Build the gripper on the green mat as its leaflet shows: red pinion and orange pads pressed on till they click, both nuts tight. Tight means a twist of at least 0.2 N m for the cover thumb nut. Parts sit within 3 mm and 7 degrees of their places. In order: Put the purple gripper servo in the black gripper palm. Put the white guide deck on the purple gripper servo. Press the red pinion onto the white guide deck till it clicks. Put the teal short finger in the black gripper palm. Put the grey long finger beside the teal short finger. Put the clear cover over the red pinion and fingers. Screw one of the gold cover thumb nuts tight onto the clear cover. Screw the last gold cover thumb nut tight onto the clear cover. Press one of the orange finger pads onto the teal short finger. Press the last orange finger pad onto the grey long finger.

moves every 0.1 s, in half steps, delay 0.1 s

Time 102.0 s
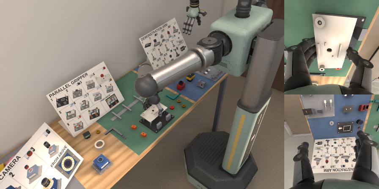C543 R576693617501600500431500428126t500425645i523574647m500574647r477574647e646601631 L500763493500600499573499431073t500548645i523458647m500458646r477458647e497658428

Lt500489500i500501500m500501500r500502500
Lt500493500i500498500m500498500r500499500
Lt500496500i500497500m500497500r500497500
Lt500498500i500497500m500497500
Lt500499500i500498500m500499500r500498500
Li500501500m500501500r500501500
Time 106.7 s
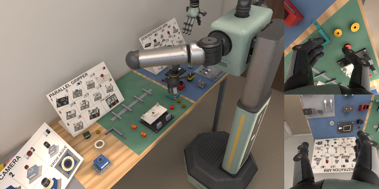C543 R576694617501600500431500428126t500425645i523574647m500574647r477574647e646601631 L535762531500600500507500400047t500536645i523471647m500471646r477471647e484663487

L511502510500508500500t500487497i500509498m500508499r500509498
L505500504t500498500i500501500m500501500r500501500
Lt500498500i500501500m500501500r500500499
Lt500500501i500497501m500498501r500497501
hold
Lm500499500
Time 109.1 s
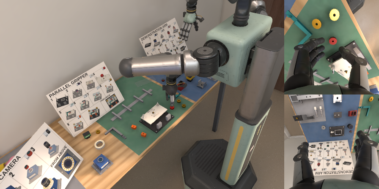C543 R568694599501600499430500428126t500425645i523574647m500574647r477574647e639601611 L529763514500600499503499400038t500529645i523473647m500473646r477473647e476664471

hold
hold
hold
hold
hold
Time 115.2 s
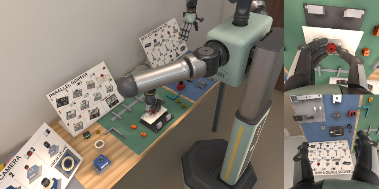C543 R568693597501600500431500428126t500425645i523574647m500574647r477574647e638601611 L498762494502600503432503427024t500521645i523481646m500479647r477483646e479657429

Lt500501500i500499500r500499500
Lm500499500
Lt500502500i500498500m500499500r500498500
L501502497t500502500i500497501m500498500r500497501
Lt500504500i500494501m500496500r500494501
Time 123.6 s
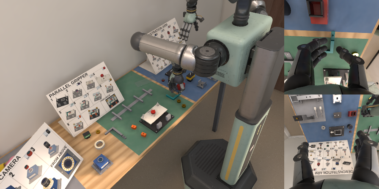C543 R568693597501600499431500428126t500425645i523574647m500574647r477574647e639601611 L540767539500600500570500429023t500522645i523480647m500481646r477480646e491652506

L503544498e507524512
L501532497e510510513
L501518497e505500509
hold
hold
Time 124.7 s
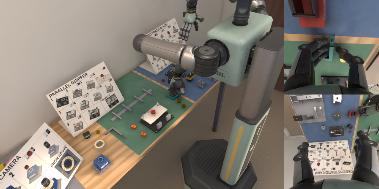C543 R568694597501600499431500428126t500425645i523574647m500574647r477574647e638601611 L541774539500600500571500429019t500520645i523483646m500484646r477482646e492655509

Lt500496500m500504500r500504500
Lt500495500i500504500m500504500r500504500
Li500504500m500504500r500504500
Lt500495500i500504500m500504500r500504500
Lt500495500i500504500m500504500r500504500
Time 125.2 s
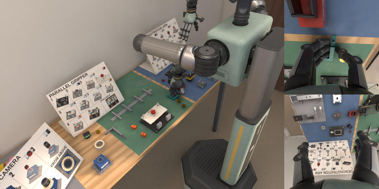C543 R568693597501600500431500428126t500425645i523574647m500574647r477574647e638601611 L541774538500600499571499429011t500517645i523489646m500489646r477488646e492655509

Lt500499499i500504500m500499500r500505500
Li500504500m500499500r500502500
Lt500499499i500502500r500499500
Lt500485495i500504498m500507498r500505498
Lt500473487i500510495m500513494r500512494
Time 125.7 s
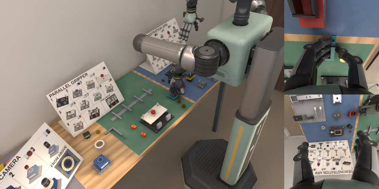C543 R568694597501600499431500428126t500425645i523574647m500574647r477574647e638601611 L541774539500600500571499429011t500519645i523493646m500490647r477491647e492655509

Lt500466480i500515492m500518491r500518491
L499504498t500468481r500518491
Lm500517492
Li500512495
L499504498500500500500
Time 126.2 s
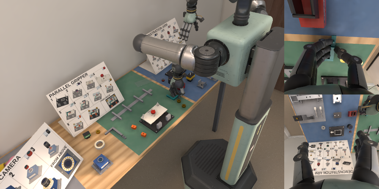C543 R568693597501600500431500428126t500425645i523574647m500574647r477574647e638601611 L541774539500600500571500429006t500515644i523495644m500492646r477491646e492655509

hold
hold
L498484497500496500500
L496468493500488500500
L490466480498460501500t500470483m500519491
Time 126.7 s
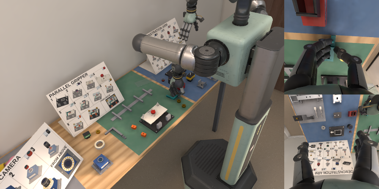C543 R568694598501600499431500428126t500425645i523574647m500574647r477574647e638601611 L540771538500600501573500432005t500513643i523494646m500490647r477491646e491652507

L482474466498432501500
L478478460500418500500t500472484i500514493m500520490r500519491
L476482456500412500500
L473482455500408500500
L474482457501408502500e474496448
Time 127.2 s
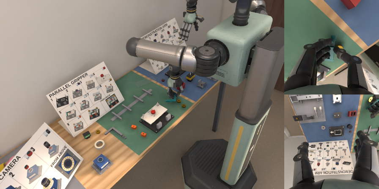C543 R568693597501600499431500428126t500425645i523574647m500574647r477574647e638601611 L534765528500600500600500502005t500513643i523494646m500490647r477491646e483652494

L476482456501410502500e476494449
L477482458500408500500e478496443
L476484456500408500500
L476486456500408500500m500521489r500519490
L476490456500408500500
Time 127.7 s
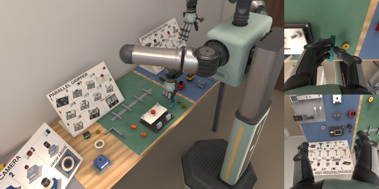C543 R568693597501600499431500428126t500425645i523574647m500574647r477574647e639601611 L528761517500600501569499572005t500513643i523494646m500490647r477491646e478651481

L476494456498408501500
Re496500500 L477496458498410501500e491500442
L477494458500408500500e491498438
L475494459500408500500e493500434
Re496502500 L476494456498408501500e498500434
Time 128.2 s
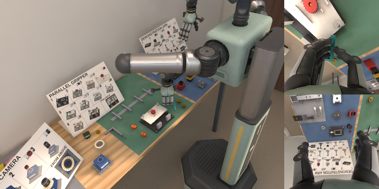C543 R568694597501600499431500428126t500425645i523574647m500574647r477574647e639601610 L520759505500600500479500598005t500513643i523494646m500490647r477491646e474652459

Re494500501 L476494456498410501500e500500434
Re494500501 L475494459499410503500e504500432
L477494458501408502500t500473485m500522488e505500431
L477494458500410500500e509500429
L477494458500410500500e512500430
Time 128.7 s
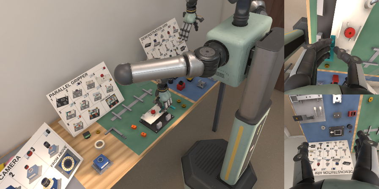C543 R568694597501600499431500428126t500425645i523574647m500574647r477574647e638601611 L514758494500600501416500554005t500513643i523494646m500490647r477491646e475652443

L476494456498408501500
L477494458498408501500
L478494460500408500500
L478494460500410500500
L479494461498420501500
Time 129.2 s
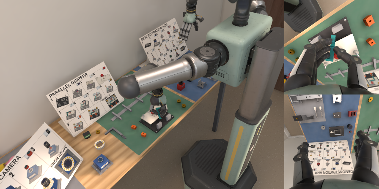C543 R568693597501600500431500428126t500425645i523574647m500574647r477574647e638601611 L506757481501600500407501462005t500513643i523494645m500490647r477491646e482653419

L483496468499434503500
L488496479501450502500
L492496486500468500500
L498498492500484500500
L501498497498494501500
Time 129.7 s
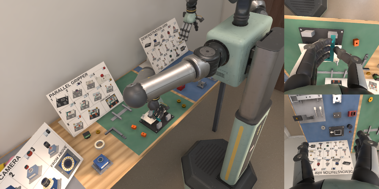C543 R568693597501600500431500428126t500425645i523574647m500574647r477574647e638601611 L502756476500600501431500427005t500513643i523494645m500490647r477491646e487654411

hold
L503498501500500500500t500473486m500523487r500520490
hold
hold
hold
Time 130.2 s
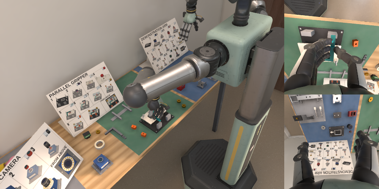C543 R568693597501600500431500428126t500425645i523574647m500574647r477574647e638601611 L502756476500600500432500427005t500514644i523494645m500491646r477491646e487654411

hold
L502508499504502495500
L499520498507504489500
L501524497507504489500
L502524499505504492500
L502520499502502496500
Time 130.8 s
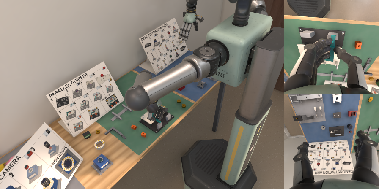C543 R568693597501600500431500428126t500425645i523574647m500574647r477574647e638601611 L502760475507600504430508429005t500514644i523494645m500491646r477491646e489656408

L501514502
hold
hold
hold
Lt500485494i500507497m500512495r500510496
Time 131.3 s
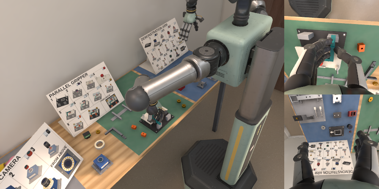C543 R568693597501600500431500428126t500425645i523574647m500574647r477574647e638601611 L502763476508600505430509429006t500514644i523494645m500491646r477492646e489656408

Lt500501500i500501500m500501500r500501500
Li500499500m500499500r500499500
hold
L502500499t500500499i500498500m500499499r500499499
hold
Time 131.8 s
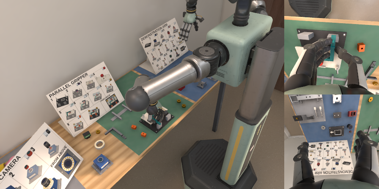C543 R568693597501600500431500428126t500425645i523574647m500574647r477574647e638601611 L502763476508600505430509429010t500517644i523492646m500489646r477490646e489656408

Lt500504500i500495500m500495500r500495500
Lt500506500i500489500m500493500r500491500
Li500489500r500493500
Lt500502501i500494501
L503490501499500503500t500499501
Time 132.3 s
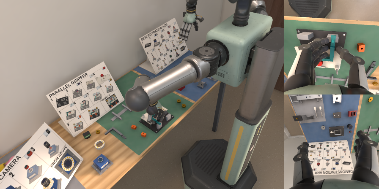C543 R568693597501600500431500428126t500425645i523574647m500574647r477574647e638601611 L502763475508600505430509429021t500522644i523483646m500483646r477482646e489656408

L503476501496500509500
L485466498493500511500t500498500
L452464489495500510500r500500501
L417474482497498507500t500501500i500498500m500498501r500498501
L393488478m500498500
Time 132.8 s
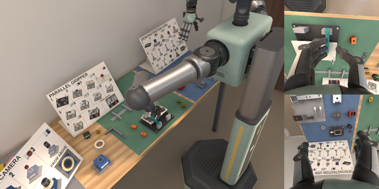C543 R568694597501600500431500428126t500425645i523574647m500574647r477574647e638601611 L492756473500600501430501429021t500520645i523482647m500482646r477481647e490655406

L382502475498498501500r500499500
L384516474m500499500
L386524477500498500500
L392524479
L407518481499498503500
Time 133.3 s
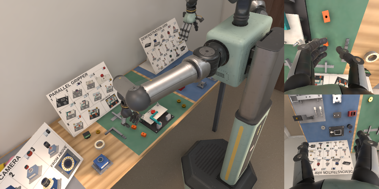C543 R568693597501600500431500428126t500425645i523574647m500574647r477574647e638601611 L462760467501600501431501428024t500521645i523480647m500480647r477480647e489655407

L427512483
L452508489e484496524
L474504495
L487500498
hold
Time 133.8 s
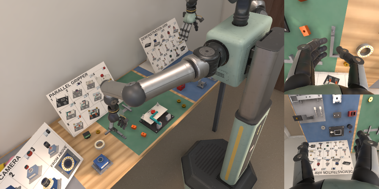C543 R568693597501600500431500428126t500425645i523574647m500574647r477574647e638601611 L446763464500600500431500427024t500522645i523480647m500480647r477480647e486654413

hold
L503498501500498500500
hold
hold
hold
hold
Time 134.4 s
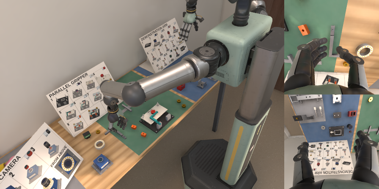C543 R568693597501600500431500428126t500425645i523574647m500574647r477574647e638601611 L446763464500600500432500427024t500522645i523480647m500480647r477480647e485654413

L503496498
L504496500
hold
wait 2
L503514501
L501532502500502500500
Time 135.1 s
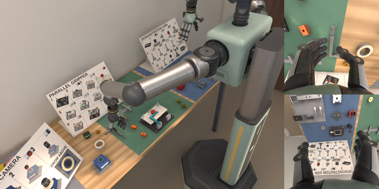C543 R568693597501600500431500428126t500425645i523574647m500574647r477574647e638601611 L446763464500600500432500427024t500522645i523480647m500480647r477480647e486654413

L501542502
L502540503
L503528501
L503514501
L503506498
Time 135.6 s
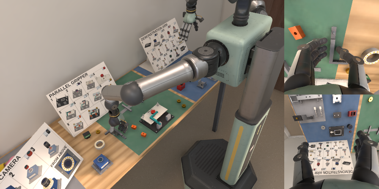C543 R568694597501600500431500428126t500425645i523574647m500574647r477574647e638601611 L446773465501600500431500427024t500522645i523480647m500480647r477480647e483657418

hold
hold
Lt500498500i500502500m500502500r500502500
Lt500495500i500505500m500505500r500505500
hold
L503500501t500495500i500505500m500505500r500505500
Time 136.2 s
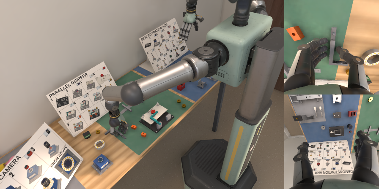C543 R568693597501600500431500428126t500425645i523574647m500574647r477574647e638601611 L446774465500600500431500427022t500521645i523482647m500482647r477482647e483658417

Lt500495500i500505500m500505500r500505500
Lt500495500i500505500m500505500r500505500
Lt500494500i500505500m500505500r500505500
Lt500494500i500505500m500505500r500505500
Lt500498500i500501500m500501500r500501500
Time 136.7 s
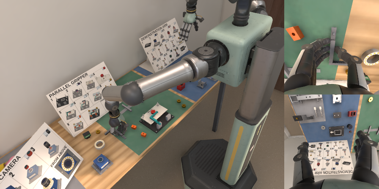C543 R568693597501600500431500428126t500425645i523574647m500574647r477574647e638601611 L446774465500600500431500427010t500516646i523489647m500489647r477489647e483657417

Lt500486494i500506497m500506497r500507497
Lt500474486i500513494m500513494r500513494
Lt500466478i500518491m500518491r500518491
Lt500468480
Li500518491
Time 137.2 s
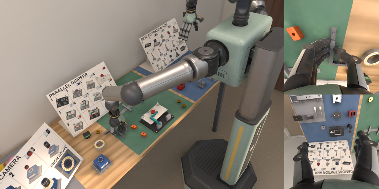C543 R568693597501600500431500428126t500425645i523574647m500574647r477574647e638601611 L446774465500600500431500427006t500513644i523490647m500490646r477490646e483658418

hold
hold
L509480504
L521462508
L553452522
L584450536
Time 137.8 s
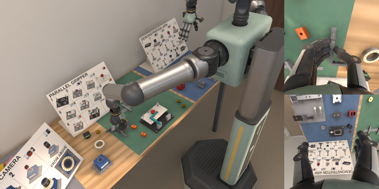C543 R567693597501600500431500428126t500425645i523574647m500574647r477574647e638601611 L452768467500600500431501427006t500513644i523490646m500490646r477490646e485656414

L600448543
Re497500499 L606448544e501486497
L607450546
L605452547
L612468547
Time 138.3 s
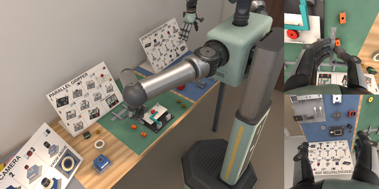C543 R568693597501600500431500428126t500425645i523574647m500574647r477574647e638601611 L477755478500600500431500427006t500513644i523490646m500490646r477490646e486653412

L612486547500500500500
L609500546e466496579
L606510544
L583516534
L562518526
